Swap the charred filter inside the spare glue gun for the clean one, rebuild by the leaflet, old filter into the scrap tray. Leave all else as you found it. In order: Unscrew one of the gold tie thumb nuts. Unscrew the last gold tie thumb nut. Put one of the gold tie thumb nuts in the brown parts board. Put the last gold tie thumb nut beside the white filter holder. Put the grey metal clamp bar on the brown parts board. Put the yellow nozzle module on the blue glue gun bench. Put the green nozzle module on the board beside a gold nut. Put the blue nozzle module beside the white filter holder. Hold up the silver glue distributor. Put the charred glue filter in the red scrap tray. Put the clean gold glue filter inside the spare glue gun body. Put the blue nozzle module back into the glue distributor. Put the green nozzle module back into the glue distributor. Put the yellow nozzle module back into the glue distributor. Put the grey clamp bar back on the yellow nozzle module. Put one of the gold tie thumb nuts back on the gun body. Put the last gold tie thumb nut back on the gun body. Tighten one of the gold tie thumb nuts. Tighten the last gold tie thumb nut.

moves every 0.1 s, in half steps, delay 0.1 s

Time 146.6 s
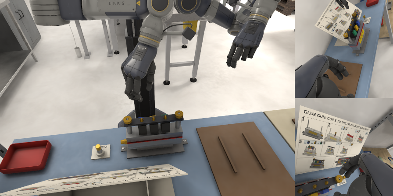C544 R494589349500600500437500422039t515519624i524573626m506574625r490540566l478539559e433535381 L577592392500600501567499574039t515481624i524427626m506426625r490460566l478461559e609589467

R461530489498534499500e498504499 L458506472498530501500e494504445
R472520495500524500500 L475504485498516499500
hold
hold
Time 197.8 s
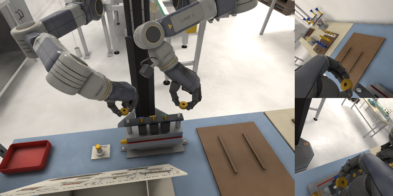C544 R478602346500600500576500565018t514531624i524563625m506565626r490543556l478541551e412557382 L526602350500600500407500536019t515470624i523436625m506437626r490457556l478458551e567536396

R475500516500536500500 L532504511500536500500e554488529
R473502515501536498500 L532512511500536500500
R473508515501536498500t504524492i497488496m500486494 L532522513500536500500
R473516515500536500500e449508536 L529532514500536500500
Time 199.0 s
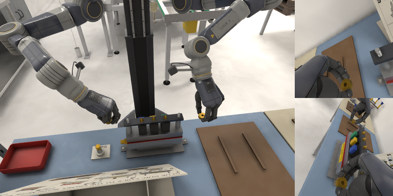C544 R460624354500600500599500486018t515530624i523563625m506564625r490543556l478541551e378567407 L547626357500600501465499594019t515470624i523436625m506437626r490457556l478458551e598541418

R482554512500534500500 L524544511499532502500
R485564510500524500500 L520552510500526500500
R485576510500514500500e498530516 L519562507500518500500
R490570506 L513560506
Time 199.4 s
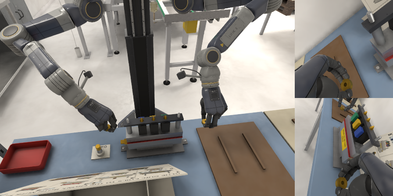C544 R456639356501600501594500465018t515530624i523563625m506564625r490543556l478541551e374572414 L552637359500600501486499599019t515470624i523436625m506437626r490457556l478458551e604546425

R497554503 L507552504
R499540504 L501540502
R499530504t501519494i499491497m500490496 L499528502498500499500t501482495i499509498m500510496e498522493
R499516502t500506498i500497499m500497499 L499516502t500494499i500503500m500503499e495512495
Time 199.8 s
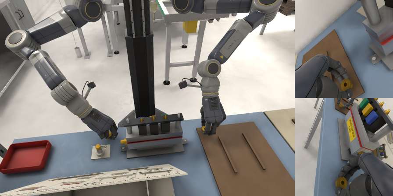C544 R455650357500600501593500463018t515530624i523563625m506564625r490543556l478541551e375578415 L553648359500600501488499599019t515470624i523436625m506437626r490457556l478458551e606556425

R499504502t500499500i500501500m500501500 L499506502t500501500i500499500m500499500
R499502502t500498500i500502500m500502500 L499500502500500500500t500501500i500497500m500498500
Rt500497500i499503500m500503500 Lt500502500i500496500m500497500
Rt500496500i499504500m500504500 Lt500503500i500496500m500496500
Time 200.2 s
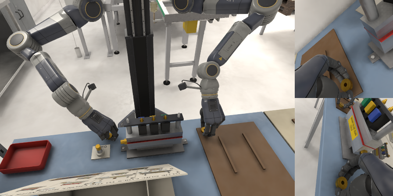C544 R455652357500600500593500464023t515528625i523565625m505567626r490543556l478541551e376580416 L553650359500600500489500599023t515473625i524434625m506435626r490457556l478458551e605557425

Rt500491500i500510500m500508500r500499502l500500503 Lt500508499i500493500m500490499r500501502l500502504
Rt500493500i501508500m501506500r500498506l500499503 Lt500507500i500495500m500492500r500502506l500501503
Ri501504501r500499505l501498506 Lm500495500r500501504l501502506
R500498500l500499504 Lt500501500i500499500m500499500
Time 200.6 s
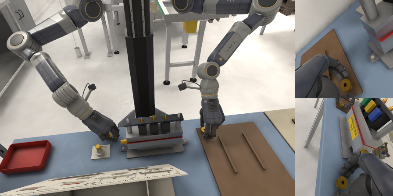C544 R455652357500600501593500464039t515520624i523574625m506574626r490541560l478541554e376580416 L553650359500600500489500599038t515480624i524427625m506426626r490459560l478460554e605557425

Ri500499500r500500502l500500503 Li500499500r500502503l500500503
Rr500500502l500500502 Lr500502504l500500502
R499498502r500500502
Rr500500502 Ll501500501
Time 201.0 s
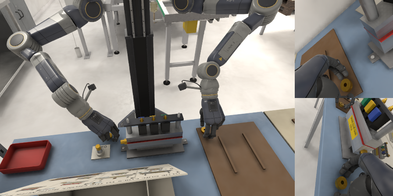C544 R455652356500600501593500464039t515519624i523573625m506574626r490541563l478540558e376580415 L553650359500600500489500599039t515480624i524426625m506426625r490461564l478460558e605557425

Rr500500502l501500501 Lr500499501l501500501
R499490502 L501486502r500499501
R499474502r500499501 L499462502r500499501
R499458502r500499501 L496436501
R501448502e493468494 L486418498e490430497
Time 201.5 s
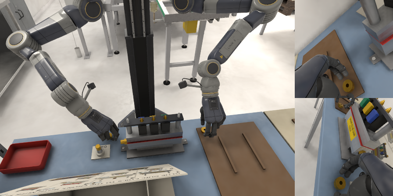C544 R455650356500600501593500463039t515519624i523573625m506574626r490541565l479540559e376579416 L553646359500600500489500599039t515480624i524426625m506426625r490460565l479461559e606554425

R501452502 L474410495t500501500e484424491
R499462502 L462412494e486450492
R499474502 L455414492e493490494
L453414489498500499500e494506490
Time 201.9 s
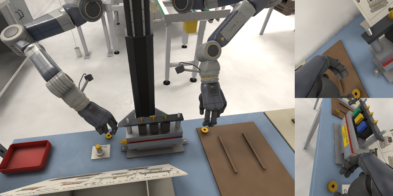C544 R455640357500600500593500463039t515519624i523573625m506574626r490540566l479540559e374572415 L548627358500600500489500599039t515480624i524426625m506426625r490460566l479461559e603541425

L453416489e492510483
L451418489
L441430488
L426448484498500501500
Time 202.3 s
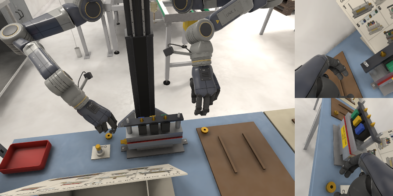C544 R455638357500600501593500463039t515519624i523573625m506574626r490540566l479540559e374572415 L537609355500600499489501599040t515481624i524426625m506426625r490460566l479461559e601540421

L414470481e438490437
L408492479498500499500e427496432
L408504479e422504435
R499498502 L410506480496500499500e421512441
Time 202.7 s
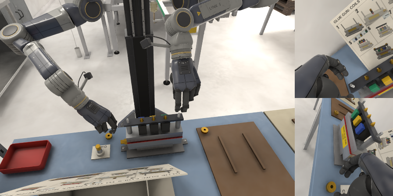C544 R455638357500600501593500464039t515519624i523573625m506574626r490540566l479540559e374572415 L519602351500600498489502599040t515481624i524426625m506426625r490460566l479461559e588538409

L426510484e434514455
L451520491e456516471
L476518498e477514485
L494508500e493504496
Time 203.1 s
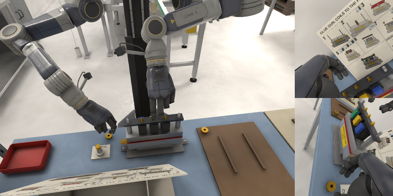C544 R454638356500600501593500464039t515519624i523573625m506574626r490540566l479540559e374572415 L503605346501600497489503599040t515481624i524426625m506426625r490460566l479461559e574540398

Le500500500
hold
hold
L501522504
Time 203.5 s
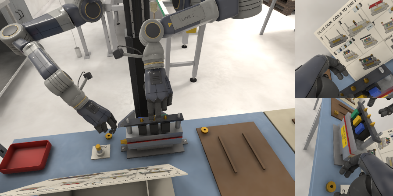C544 R455638356500600501593500464039t515519624i523573625m506574626r490540566l479540559e374572415 L502606346501600496489504599040t515481624i524426625m506426625r490460566l479461559e573541398

L503542505498502501500
L503540505
L503528503
L501516502
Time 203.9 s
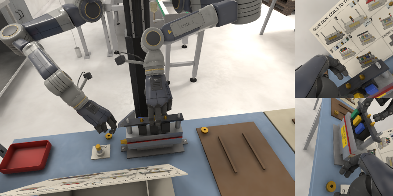C544 R455638356500600501593500464039t515519624i523573625m506574626r490540566l479540559e374572415 L502613346500600496489504599040t515481624i524426625m506426625r490460566l479461559e573545397

hold
L501500502
Lt500496500i500504500m500504500
Lt500495500i500505500m500505500
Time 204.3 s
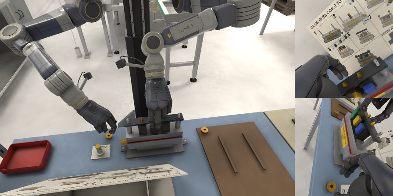C544 R455638356500600501593500464039t515519624i523573625m506574626r490540566l479540559e374572415 L502615346500600495489504599039t515481624i524426625m506426625r490460566l479461559e573546397

Lm500505500
Lt500496500i500505500m500505500
Lt500497500i500505500m500505500
Lt500497500i500505500m500505500
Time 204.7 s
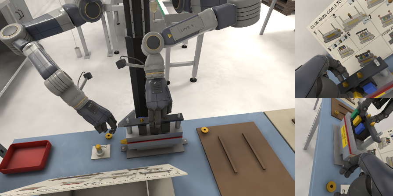C544 R455638356500600501593500464039t515519624i523573625m506574626r490540566l479540559e374572415 L502615346500600496489504599028t515475624i524433625m506432625r490460566l479461559e573546397

Lt500497500i500502500m500506500
L501500504t500496500i500499500m500506500
Lt500501500i500499500m500507499
Lt500492498i499505499m500506497r500500499
Lt501482495i499511497m499510495r500500497l500500497
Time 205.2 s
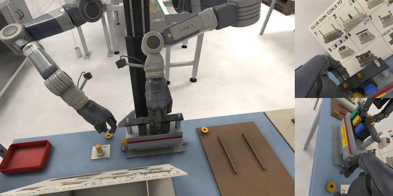C544 R455638356500600501593500464039t515519624i523573625m506574626r490540566l479540559e374572415 L502614346500600495489505599025t515474624i524434626m506435627r490460566l479461559e573546397

Lt502474491i498514496m499513493
Li498512496r500500497
Li498513496m500514494r500500497l501499498
Ll501499498
Lr500500497l501499498
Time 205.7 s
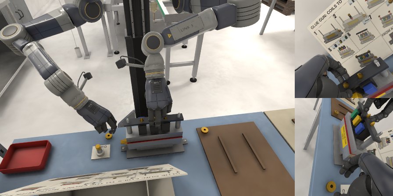C544 R455638356500600501593500464039t515519624i523573625m506574626r490540566l479540559e374572415 L502615346500600495489505599021t515471624i524436625m506435626r490460561l479460556e573546397

hold
L501498504t502477492m499515494r500499497l500500498
L501480504e499486502
R503494503 L501458504e501474504
R510472503498506499500 L501446504r500499498l500499498e502470507
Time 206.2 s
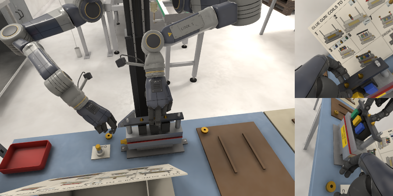C544 R455638356500600501593500463039t515519624i523573625m506574626r490540566l479540559e374572415 L502612346500600496489504599020t515471624i524436625m507436626r490459558l479459553e573545397

R516448500498512499500t500496500i500505500m500504500 L505448504
R527424499500518500500t500490500i500511500m500510500 L528466495
R536406495500522500500e510428472 L556486486r499498499
R541400495500524500500 L582496479
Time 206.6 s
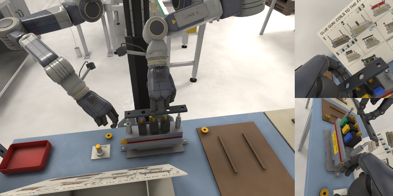C544 R459625356501600500589499454052t515514625i523581625m506580626r490540566l479540559e373565413 L505604346500600495490505599020t515471624i524436625m507436626r490458556l478458551e576540399

R543402495500524500500 L599496477e563502542
R547416494500528500500 L604496477e563496548
R552432493500532500500 L601496478e557500549
R554456494500534500500e541472457 L601496478e551506547
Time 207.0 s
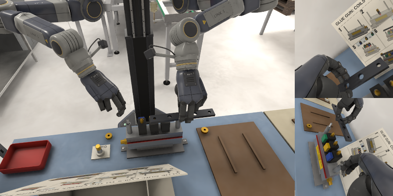C544 R469606354500600500577499437059t515510624i523584625m506584626r490540566l479540559e378547407 L527604340500600496490504599020t515471624i524436625m507436626r490457556l478458551e589540409

R550478493498536499500e541496455 L602496476e544508545
R550494493499538498500 L601496474e536508541
R552500493500538500500 L600500476e533514538
R554504494500536500500 L595516478e527524530
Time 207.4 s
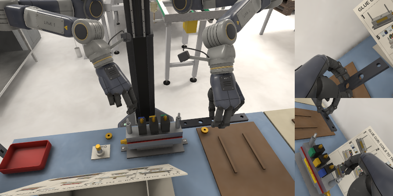C544 R480601352501600499557499418059t515510624i523584625m506584626r490540566l479540559e387542398 L550604334500600496490504599020t515471624i524436625m507436626r490457556l478458551e600541419

R556504493498536499500 L590536481e521532522
R554504492498538499500 L575558483e515544512
R552502491499538498500 L562574486e509550505
R547504494501536498500 L553584488e504554499
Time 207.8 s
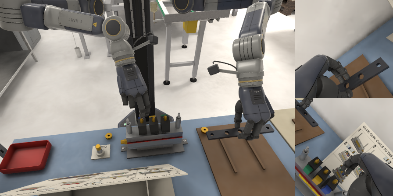C544 R493602349500600498532498405059t515510624i523584625m506584626r490540566l479540559e403539387 L568614330500600496490504599020t515471624i524436625m507436626r490457556l478458551e605548425

R538506496500534500500 L551586489e499554496
R528516497498522499500 L546586492e497554497
R519528499500510500500 L539584492e492556492
R508518500 L524568494e490544491
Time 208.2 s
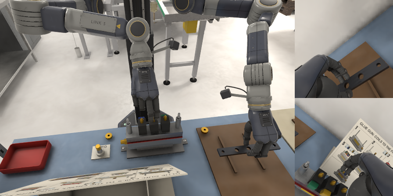C544 R501605348501600498512498401059t515510624i523584625m506584626r490540566l479540559e418540382 L580634327499600496489504599020t515471624i524436625m507436626r490457556l478458551e606560426

R499506502 L506550500e490534491
L499522502e493518494
L497504503
hold
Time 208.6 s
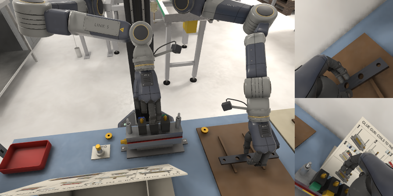C544 R502607348500600499511499401059t515510624i523584625m506584626r490540566l479540559e420541381 L582644326500600496490504599020t515471624i524436625m507436626r490457556l478458551e604567425

hold
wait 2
R495500503
L496494501
hold
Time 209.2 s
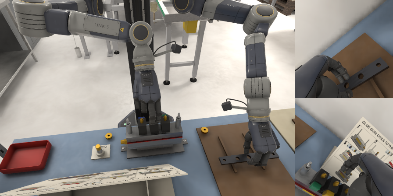C544 R502607348500600499511499401059t515510624i523584625m506584626r490540566l479540559e420541381 L583644326500600496489504599020t515471624i524436625m507436626r490457556l478458551e604567425

hold
hold
R498518501498496499500 L498506501502500501500
R497538503498492499500 L498516501
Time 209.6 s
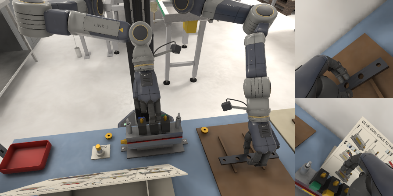C544 R501608348500600498512498401059t515510624i523584625m506584626r490540566l479540559e420541381 L582644326500600496489504599020t515471624i524436625m507436626r490457556l478458551e604567425

R497546503 L496520501501500502500
R498544501t500506500i500496500m500496500 L496516501t502482494i499510497m499511495
R499532502i500495500m500495500 L497508503t501494499i500503499m499504499
R499520504t500506500i500495500m500495500e507508498 L499502504t500501500i500499500m500499500
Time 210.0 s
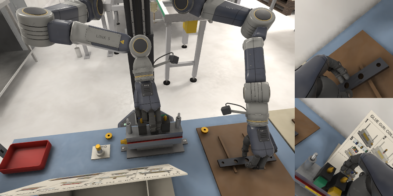C544 R501618348500600498515498401055t515512624i523582625m506582626r490540566l479540559e420547380 L582649325498600497489503599021t515472624i524436625m507436626r490457556l478458551e603570424

R497510503t500504500i500495500m500495500 Lt500502500i500498500m500498500
R498504501t500504500i500495500m500495500 Lt500502500i500496500m500496500
R498502501i500495500m500494500 Lt500503500i500496500m500496500
Rt500499500i500495500m500498500 Lt500508500i499492500m500491500r500502504l500502504
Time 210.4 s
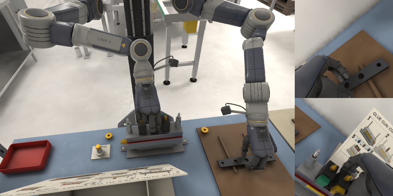C544 R501620348501600498515498401044t515517625i523576625m506576626r490540566l479540559e421548380 L582649326498600497489503599027t516475624i524433625m507433626r490457556l478458551e603571424

Rt501505499i500498500m500497499 Lt500506500m500493499r500501503l500501503
Rt501516497i500495499m500493498r500501498l500500498 Lr500502507l501502506
Rt502525494i499490498m499489496r500500497 Lr500500504l501501504
R497496503t502526494i499488498m499488496l500500497 L497494503r500500504l500500503
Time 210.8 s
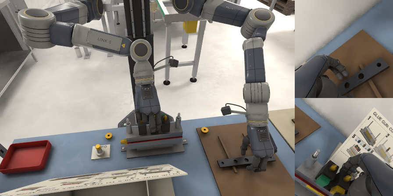C544 R501620348501600498515498401041t515518624i524575625m507575625r490540565l479540558e421548380 L582649326498600497489503599040t515481624i523426625m507426625r490459561l478460556e603571424

R499476502t502526494i499487498m499486496r500500497 L495472503r500500502l500500502
R499450502r500500497l501501498 L493448504r500500502e506468500
R497422503l501501498 L476428510e508454500
R493406502r500500497l501501498 L458420516t500504500i500495500m500496500r500500502l501500501e506452500
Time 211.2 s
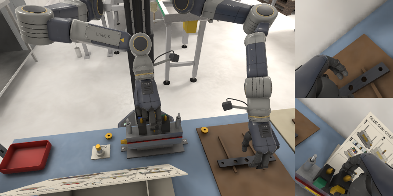C544 R502613348501600498515498401040t515519624i524575625m506574625r490540561l479540555e420546380 L581642326498600497489503599041t515481624i523426625m507425625r490459564l478461559e604567425

R471414500 L440424521501500498500t500510500i500490500m500490500r500501501
R445432497m500487496r500501497l500500498e448464525 L429434526
R419462492e431476533 L420440526r500501501
R403488492500502500500r500501498l500500498e417492539 L420442526
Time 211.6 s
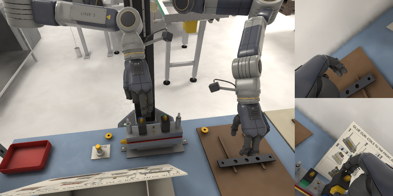C544 R494596347501600498515497401040t515519624i524574625m506574625r490541558l479541553e413536384 L568626330499600497489503599058t515490624i523417626m507416625r490460566l479461559e605557425

R394502492e412522542 L420442526
R396508492e413542545 L422440526
R400522493r499501499l500501499e422538549 L424442529502500499500
R407532493500502500500e432530552 L424442529
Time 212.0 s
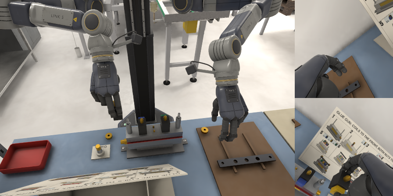C544 R471598345501600498514498401040t515519624i524574625m506574625r490541557l479541551e393540394 L551613336500600497489503599060t515491624i523416625m507415625r490460566l479461559e603549421

R410544494e440530552 L422446528
R414550495e446534552 L417454529
R415554493e452530553 L413472530
R415554493500502500500 L409490531502500501500
